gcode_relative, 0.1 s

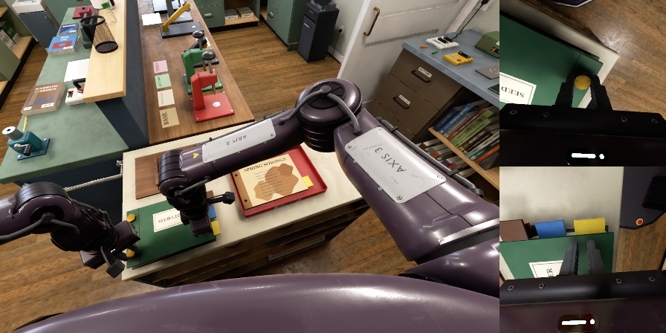R 347 109 46, 0 0 -100, -97 -23 0, 13. L 285 315 53, 0 0 -100, -56 83 0, 23. Base. Head -6 55. Camera 126 -4 660, 57 -6 -82, -10 -100 0

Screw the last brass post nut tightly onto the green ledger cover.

T2 G91 G1 X0.0 Y0.0 Z0.0 A0.0 B0.0 C0.0 S11.7
